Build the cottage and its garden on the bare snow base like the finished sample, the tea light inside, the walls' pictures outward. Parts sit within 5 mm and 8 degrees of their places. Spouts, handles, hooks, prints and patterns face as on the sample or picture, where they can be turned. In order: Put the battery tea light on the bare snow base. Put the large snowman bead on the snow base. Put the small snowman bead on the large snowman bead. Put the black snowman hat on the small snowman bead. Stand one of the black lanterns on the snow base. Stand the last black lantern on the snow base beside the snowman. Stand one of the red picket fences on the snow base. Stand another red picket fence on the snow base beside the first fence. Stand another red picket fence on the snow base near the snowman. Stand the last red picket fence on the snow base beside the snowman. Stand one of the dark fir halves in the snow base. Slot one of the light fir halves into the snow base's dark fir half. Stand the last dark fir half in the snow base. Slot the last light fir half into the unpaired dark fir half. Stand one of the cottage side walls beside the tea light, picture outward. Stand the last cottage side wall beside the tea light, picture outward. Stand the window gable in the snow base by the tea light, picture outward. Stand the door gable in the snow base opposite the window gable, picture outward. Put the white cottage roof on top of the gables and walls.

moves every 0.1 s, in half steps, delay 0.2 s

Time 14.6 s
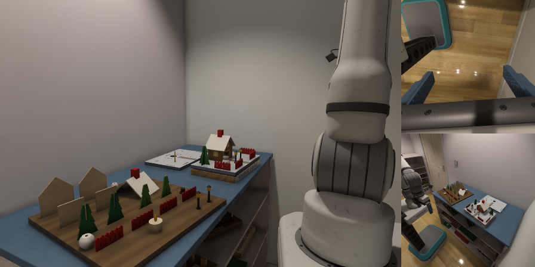C510 R623515455499600499526501597110e576434379

hold
B500500502
B500500508
B500500516
B500500528
R498500502 B500500539
B500499550
B500499559
R498500500 B500498569
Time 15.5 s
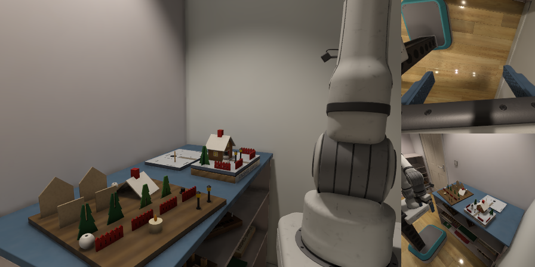C510 R618515457499600499521501598110e574434378

B500498579
B499497587
B499496595
R500500500 B499496601
B500494605
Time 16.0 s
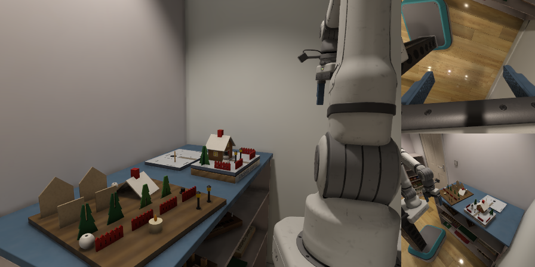C510 R598515462500600499502501600110e570434375

B499492609
B500491614
R498500500500498500500 B500491619
B498487617
B496485613
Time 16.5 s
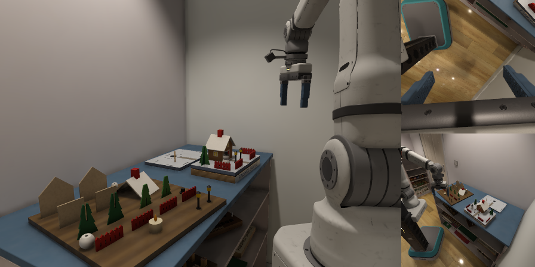C510 R567515460500600499473501596110e565434369

B500489608
B500487610
B497481598
B499483589
B501487584
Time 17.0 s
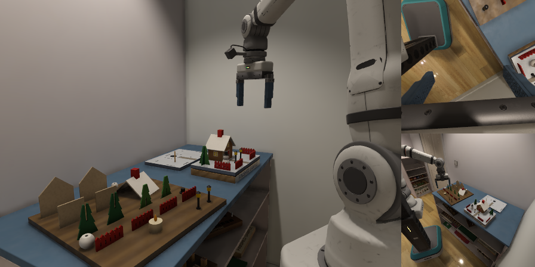C510 R533514448500600500441500581110e563434364

R500490482 B500482581
B500479573
B503483567
B503482567
B501477555
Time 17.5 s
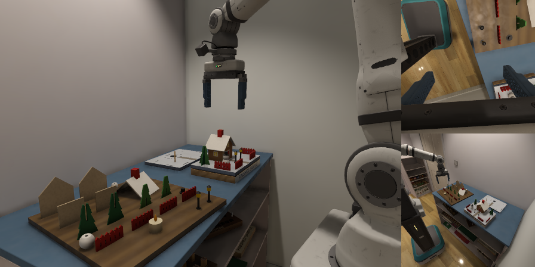C510 R513516436501600498422502563110e564434359

R498508518498502500500 B502479546
B504480541
B504477533
B504476528
B504477523
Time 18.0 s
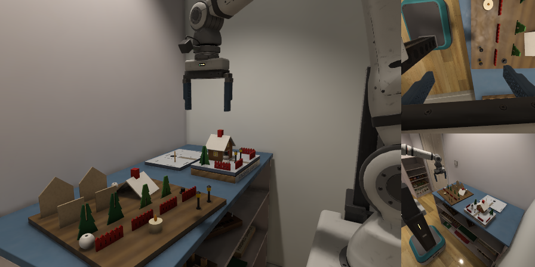C510 R504514422500600500414500551110e565434357

B503476516
B499476510
R499502506 B493476507
B487476501
B481476491
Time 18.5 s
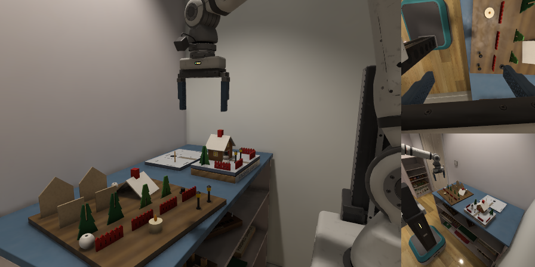C510 R500515419501600499411501546110e565434357

B476477484
R502500502 B472477482
B468478482
B463478482
R500500502 B459479482
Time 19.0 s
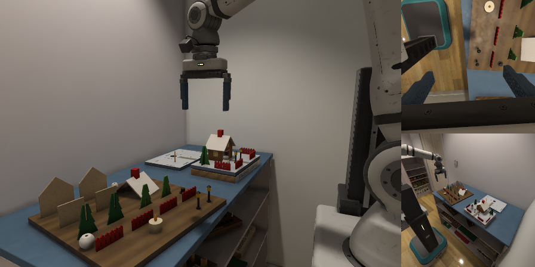C510 R504515428501600499410501544110e571434369

B456479482
B453480482
B450481482
B448481482
B446482482
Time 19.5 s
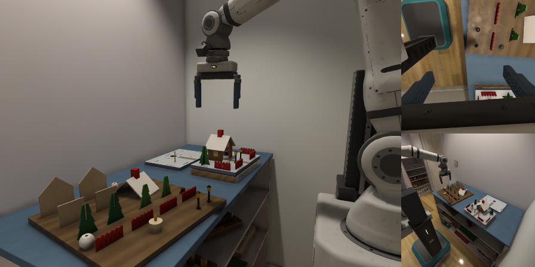C510 R514515448501600499410501544110e582434390

B446483482
B446484482
B446484482
B447485482
B448486481
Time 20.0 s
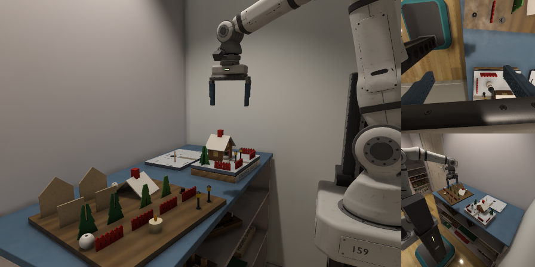C510 R526515474501600499410501544110e594434415

R500500498 B450486481
B452487481
B455487481
B459488481
B463488481
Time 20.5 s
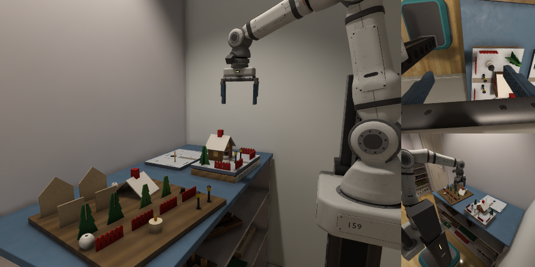C510 R538515497501600499410501544110e606434438

B467489481
B471489481
B476490481
B481490481
B486490481
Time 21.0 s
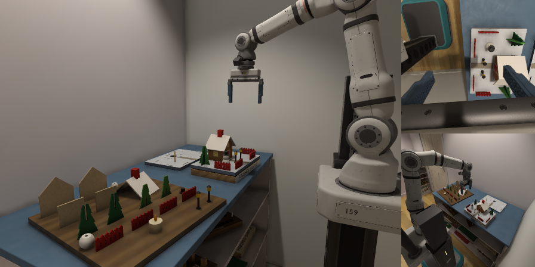C510 R546515513500600499410501544110e613434453

B491490481
hold
B499491481
B500491478
B500491471
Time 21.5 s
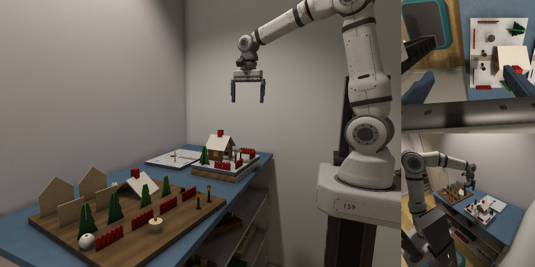C510 R549515520501600499411501545110e614434458

B501491461
B501492452
R502500500 B500493442
B500493431
R502500502 B500493421
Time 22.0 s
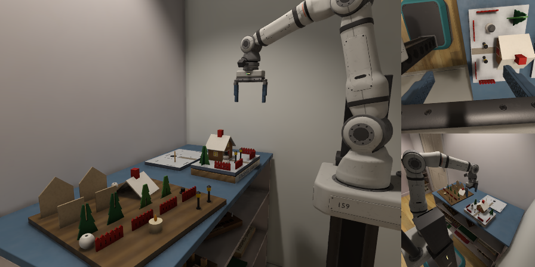C510 R554515527500600499415501553110e614434459

B500494413
B499496405
B500496396
R502500502500502500500 B501496389
R496502501 B500499387
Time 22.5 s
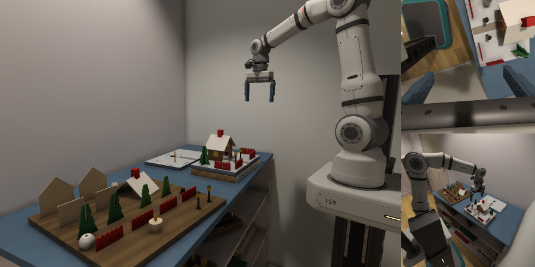C510 R571515543500600499428501570110e614434465

B499501385
B501499382
B501502383
B498507393
B500506391
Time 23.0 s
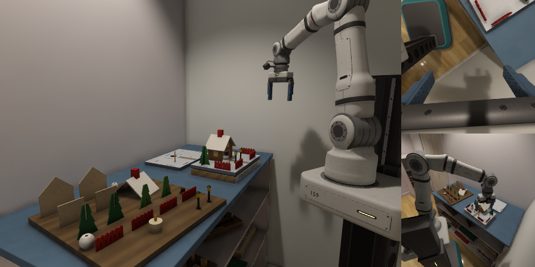C510 R598515561500600499454501589110e616434472

B502504390
B499511403
B498513408
B501509413
R485506511 B500512419
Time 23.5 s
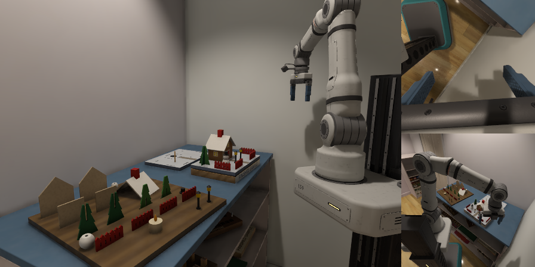C510 R631515566500600499482501598110e621434478

B499516435
R509492486 B502514443
R491502506 B503514446
B502517458
B502517466
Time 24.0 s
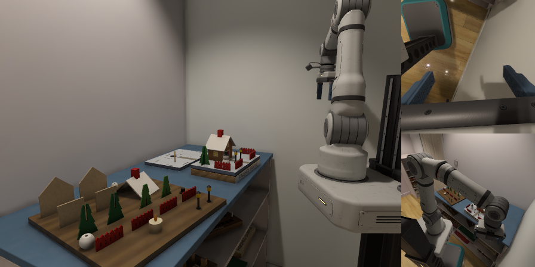C510 R654515567500600499504501600110e625434481

R498498500500498500500 B503517474
hold
hold
hold
hold
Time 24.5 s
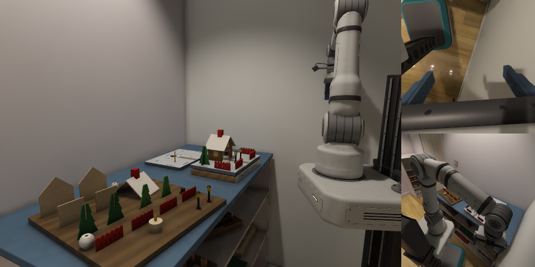C510 R662515566500600499510501599110e627434482

hold
hold
hold
hold
R498500500
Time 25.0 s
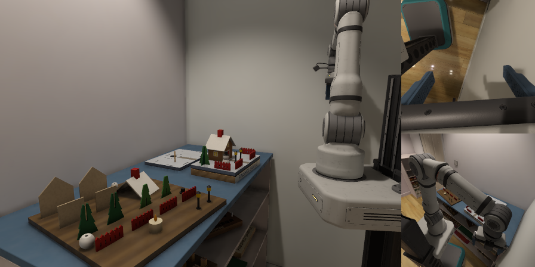C510 R662515565499600499511501599110e627434482

hold
B500500500
B505500500
B518500501
B529500500
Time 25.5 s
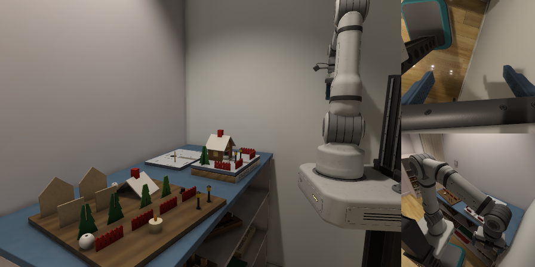C510 R662515565500600499511501599110e627434482

B531499495
B523498494
R508500500 B512498492
B507498483
B510498468
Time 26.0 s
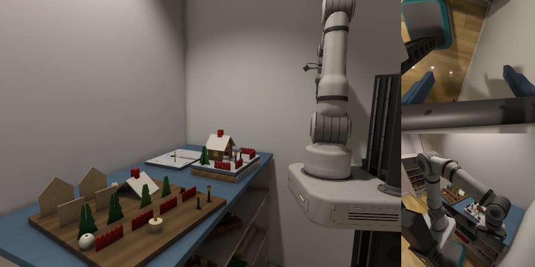C510 R649515566500600499510501600110e616434483

B516498449
R498500500 B521498432
R502500498 B525498416
B526498406
B525499403
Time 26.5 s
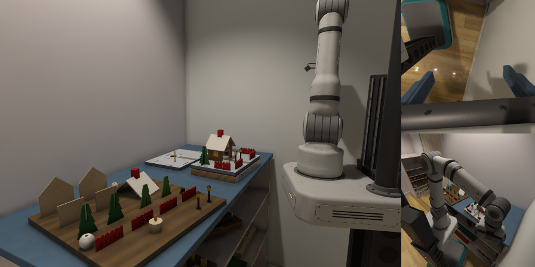C510 R653515565499600499520501598110e610434486

B522499405
R503500496 B518499413
B512500429
B505501452
R502498498
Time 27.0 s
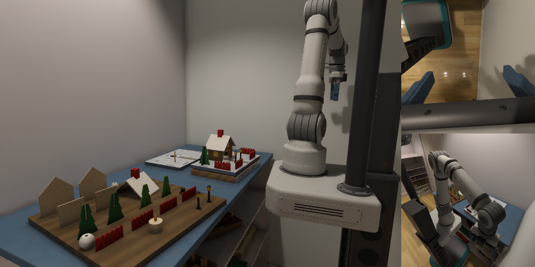C510 R663515559499600499540501592110e604434490

hold
R497500504
hold
hold
hold
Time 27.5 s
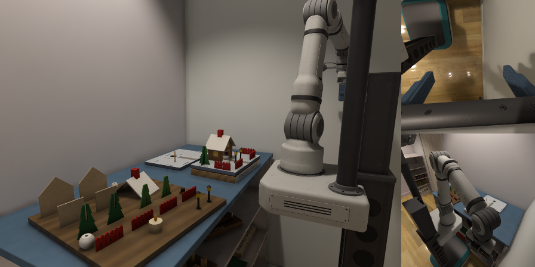C510 R667515556499600499545501589110e605434491

hold
R500500500
hold
hold
R500496500 B500500500
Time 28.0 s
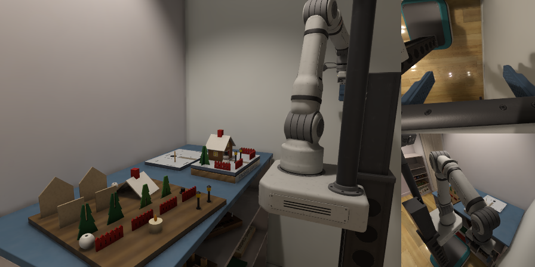C510 R667515556499600499546501589110e605434491

R500484500e500486500
R500468500e500468500
R500456500e500456500
R500450500e500456500
R500452500e498458500
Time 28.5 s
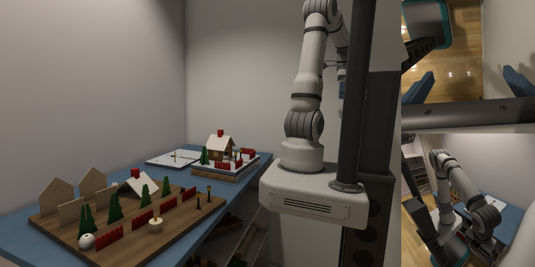C510 R667510556499600499546501589110e605429491

R500462500e500458500
R500478500e502468502
hold
hold
hold
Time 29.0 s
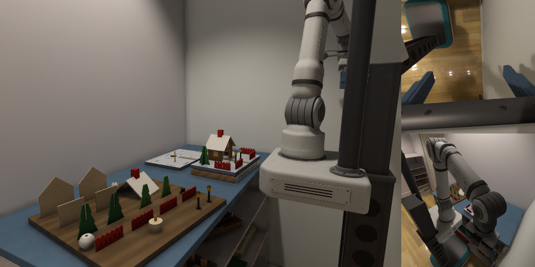C510 R667501556499600499546501589110e605420491

hold
R498498500500500500460
R487500503500500500460
R470502506500500500460
R442508512
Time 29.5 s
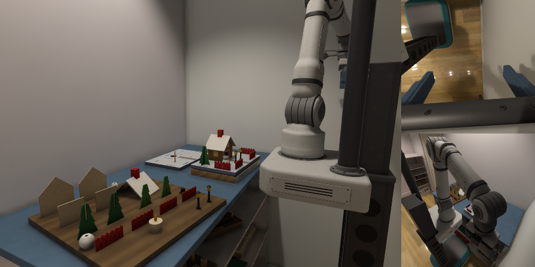C510 R666501556499600499546501589110e604420491

R415516517500498500460
R392526520500498500460
R379530521502498500468
R374532518
R372532516
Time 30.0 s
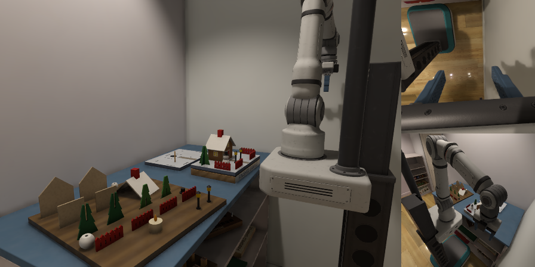C510 R643506561500600499545501590065e597419485

R370532514
R371532512500498502500
R370534505
R371534501
R370532497502498502500
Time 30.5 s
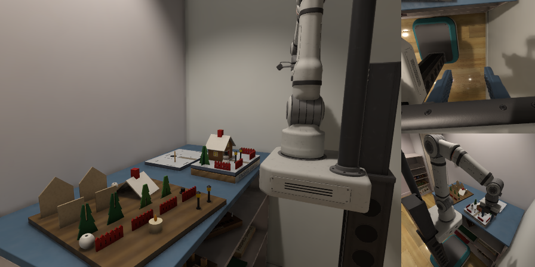C510 R610515564500600499544501590051e592419481

R368532495
R369532489
R371534483
R372534477500498502500
R373532471
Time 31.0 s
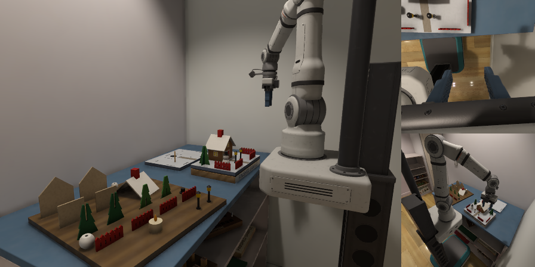C510 R576523562501600500543500590051e591419482

R374532465
R376534458499498504500
R378534450
R381534444
R387534437
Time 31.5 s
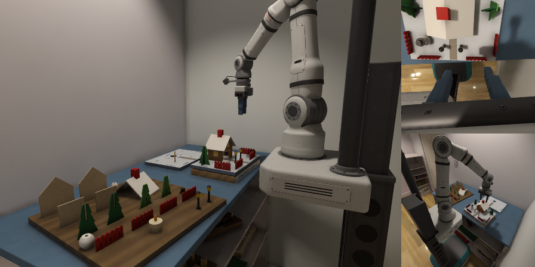C510 R544532552500600500541500591051e585419488

R390534430500498502500
R394532422
R399532417500498502500
R404534410
R410534405
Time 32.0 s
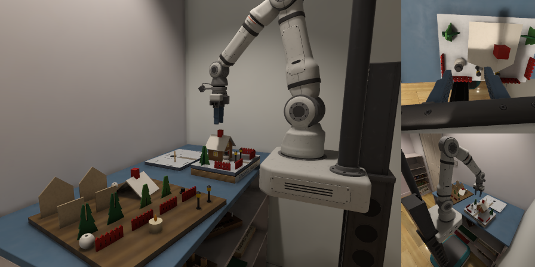C510 R516541533501600500540500592051e573421491

R417532399498498502500
R422532396
R429534391
R434534386500498502500
R439532383
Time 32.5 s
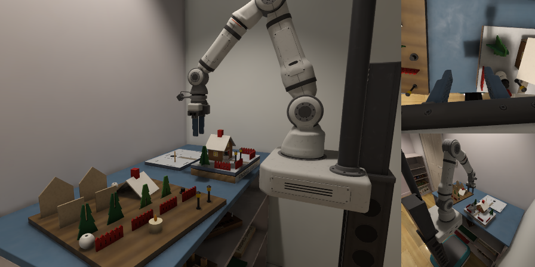C510 R495550507501600500539500592051e558425488

R445532382
R449534381498498502500
R454534378
R459534375
R463534374
